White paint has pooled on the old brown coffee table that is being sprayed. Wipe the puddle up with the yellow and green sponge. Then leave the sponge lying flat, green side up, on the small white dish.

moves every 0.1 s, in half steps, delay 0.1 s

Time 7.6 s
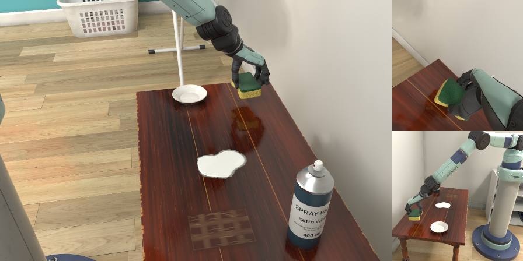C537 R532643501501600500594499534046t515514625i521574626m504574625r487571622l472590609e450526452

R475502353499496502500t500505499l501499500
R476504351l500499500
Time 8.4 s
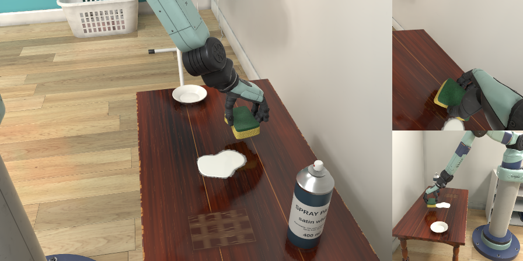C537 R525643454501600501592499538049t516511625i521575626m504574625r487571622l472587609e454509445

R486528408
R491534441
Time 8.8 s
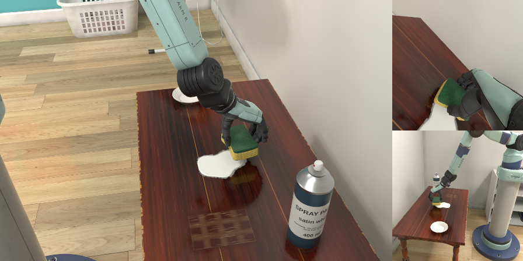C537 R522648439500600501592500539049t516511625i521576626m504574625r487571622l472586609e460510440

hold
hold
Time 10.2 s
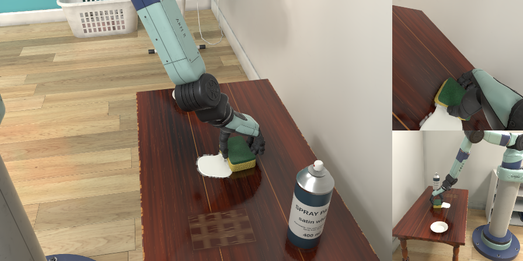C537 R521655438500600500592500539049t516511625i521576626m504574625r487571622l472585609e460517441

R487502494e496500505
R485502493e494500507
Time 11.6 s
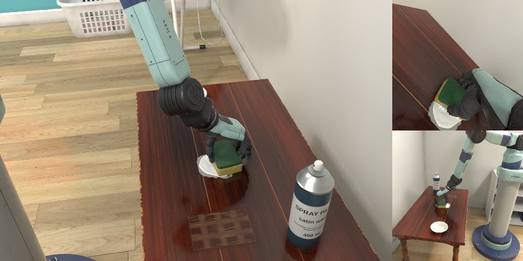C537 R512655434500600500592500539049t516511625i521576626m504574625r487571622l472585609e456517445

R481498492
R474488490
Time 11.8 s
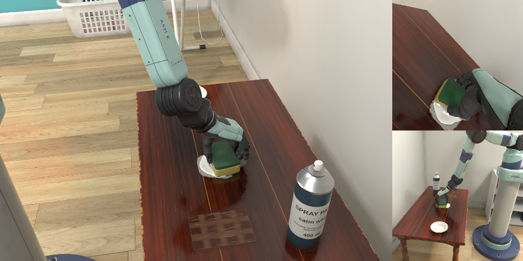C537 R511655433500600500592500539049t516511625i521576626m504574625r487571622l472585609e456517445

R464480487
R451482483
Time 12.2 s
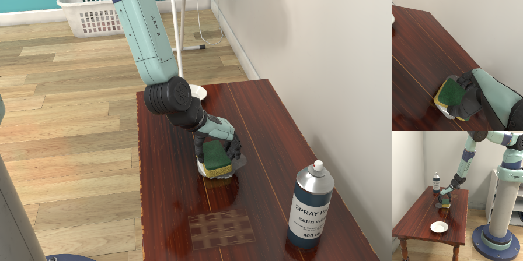C537 R504652431500600500592500539049t516511625i521576626m504574625r487571622l472585609e454515447

R463520485
R479520494
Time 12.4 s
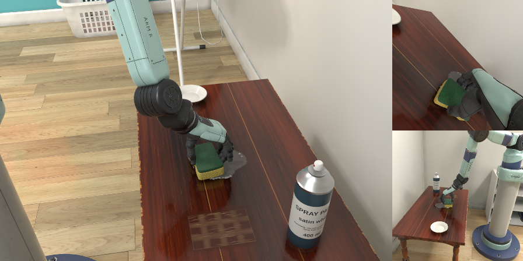C537 R500653429500600500592500539049t516511625i521576626m504574625r487571622l472585609e453515448

hold
hold
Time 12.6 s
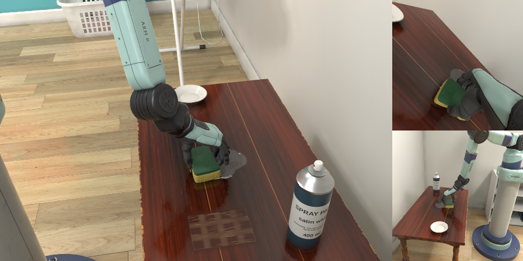C537 R499655429500600500592500539049t516511625i521576626m504574625r487571622l472585609e453517448

hold
hold
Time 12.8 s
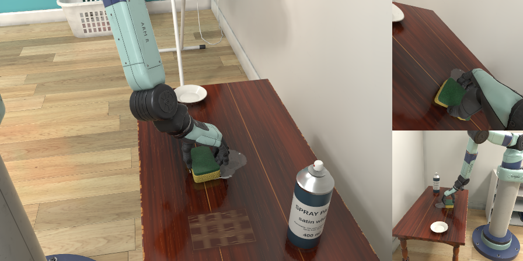C537 R498655429500600500592500539049t516511625i521576626m504574625r487571622l472585609e453517449

hold
hold
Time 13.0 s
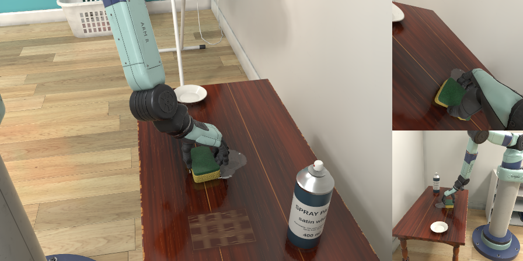C537 R498655429500600500592500539049t516511625i521576626m504574625r487571622l472585609e453517449

hold
hold
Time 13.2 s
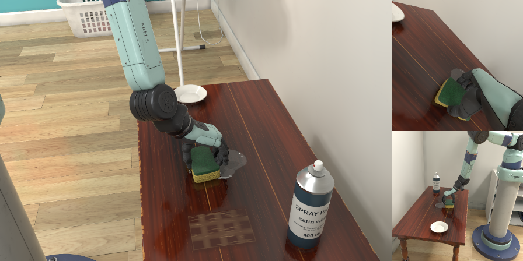C537 R498655429500600500592500539049t516511625i521576626m504574625r487571622l472585609e453517449

hold
hold
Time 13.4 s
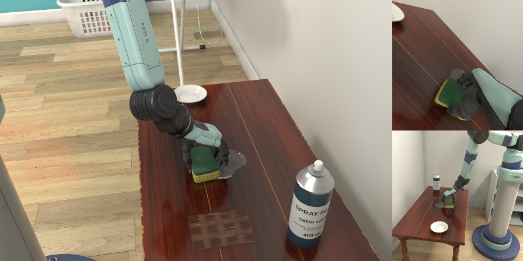C537 R498655429500600500592500539049t516511625i521576626m504574625r487571622l472585609e453517449

R502502501
R504502501
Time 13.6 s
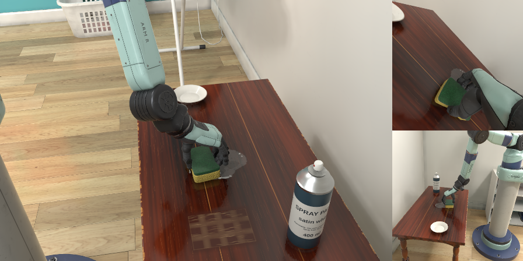C537 R498655429500600500592500539049t516511625i521576626m504574625r487571622l472585609e453517449

R506502502
R508500502
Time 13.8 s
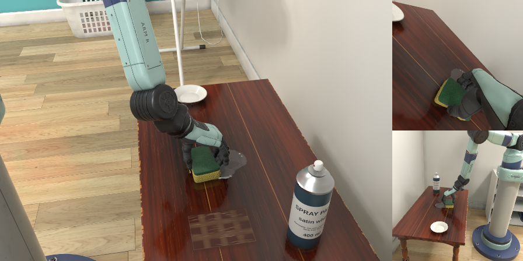C537 R499655429500600500592500539049t516511625i521576626m504574625r487571622l472585609e453517448

R508500502
R508500502
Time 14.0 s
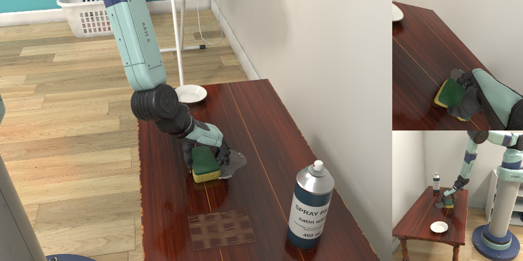C537 R499655429500600500592500539049t516511625i521575626m504574625r487571622l472585609e453517448

R508502502
R510502501
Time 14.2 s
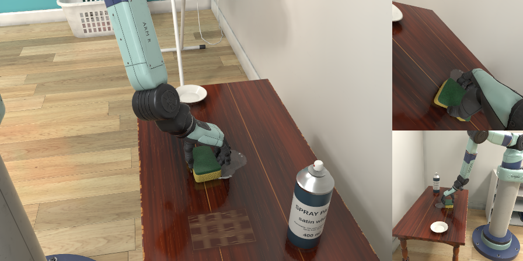C537 R500655429500600500592500539049t516511625i521575626m504574625r487571622l472585609e453517448

R516502496e502506499
R520500489e508506494
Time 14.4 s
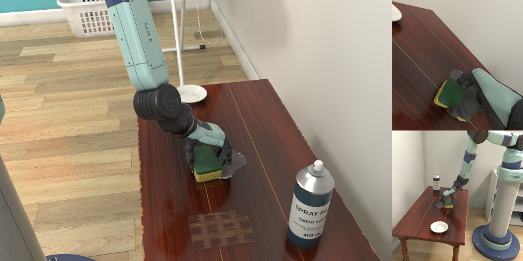C537 R500655429500600500592500539049t516511625i521575626m504574625r487570622l472585609e453517448

R524500484e512504487
R527500481
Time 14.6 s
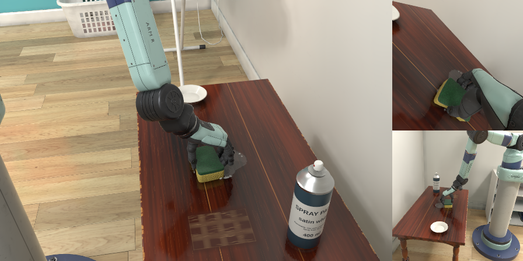C537 R502655429500600500592500539049t516511625i521575626m504574625r487570622l472585609e454517448

R530502484
R535502488
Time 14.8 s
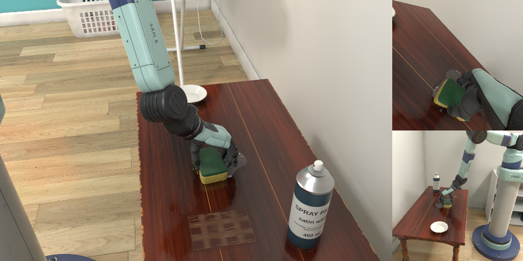C537 R504655427500600500592500539049t516511625i521575626m504574625r487570622l472585609e455517446

R542502498
R550500509
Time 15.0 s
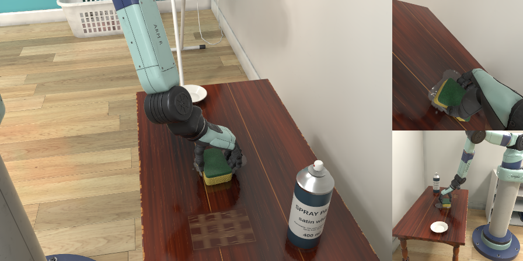C537 R507655426500600500592500539049t516511625i521575626m504574625r487570622l472585609e457518444

R554500516
R554500521
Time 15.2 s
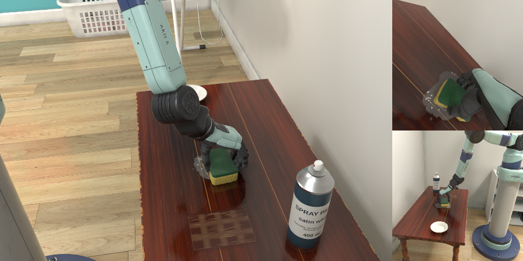C537 R511655427500600500592500539049t516511625i521575626m504574625r487570622l472585609e459517443

R554500522
R554500522
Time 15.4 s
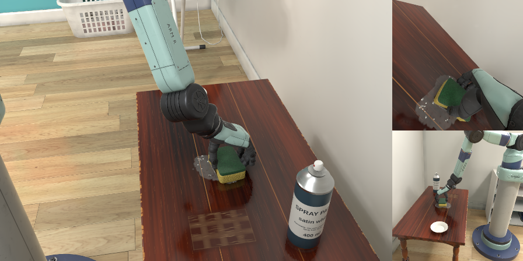C537 R515655428500600500592500539049t516511625i521575626m504574625r487570622l472585609e460517441

R554500522e512506487
R551500524e510508488
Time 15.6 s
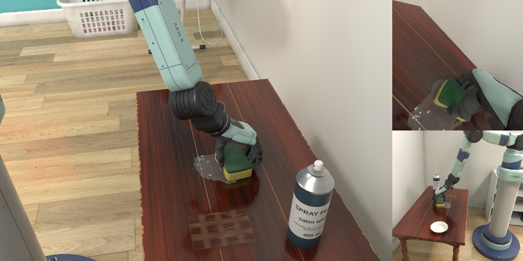C537 R519655430500600500592500539049t516511625i521575626m504574625r487570622l472585609e462517439

R543502532e506508495
R532502539
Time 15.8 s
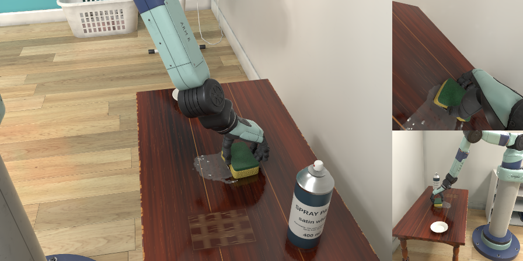C537 R523655432500600500592500539049t516511625i521575626m504574625r487570622l472585609e462518438

R515502548
R497500551
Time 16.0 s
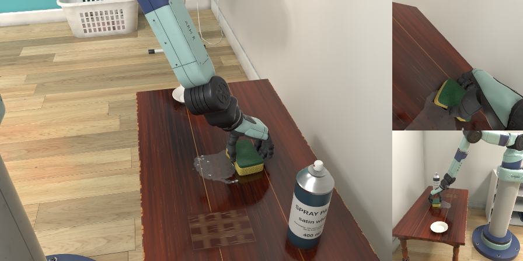C537 R526655435500600500592500539049t515511625i521575626m504574625r487570622l472585609e463518437

R479502550
R465500542
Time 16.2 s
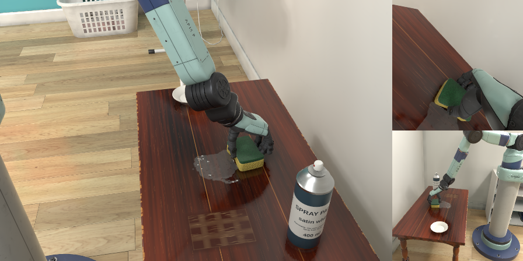C537 R526655439500600500592500539049t515511625i521575626m504574625r487570622l472585609e462518439

R454502522
R448502501
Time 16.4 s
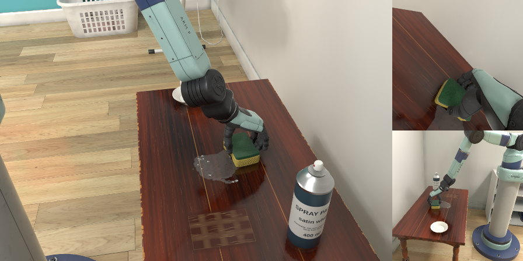C537 R523655443500600500592500539049t515511625i521575626m504574625r487570622l472585609e460518441

R444502485
R442502478
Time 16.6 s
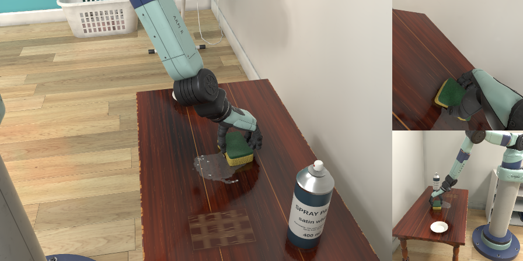C537 R519655443500600500592500539049t515511625i521575626m504574625r487571622l472585609e457518444

R441502474e470502529
R441502474e470504529
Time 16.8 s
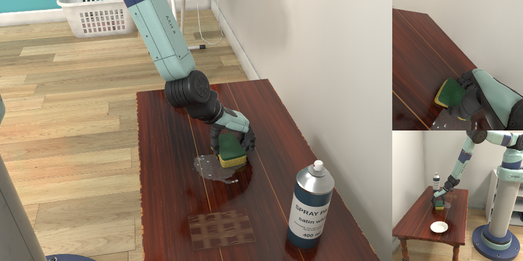C537 R514655441500600501592500539049t515511625i521575626m504574625r487571622l472585609e455517446

R441502474e474504525
R441502474
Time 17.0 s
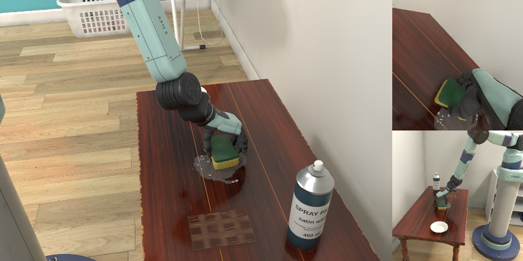C537 R510655439500600500592500539049t515511625i521575626m504574625r487571622l472585609e453518449

R444502473
R445502473
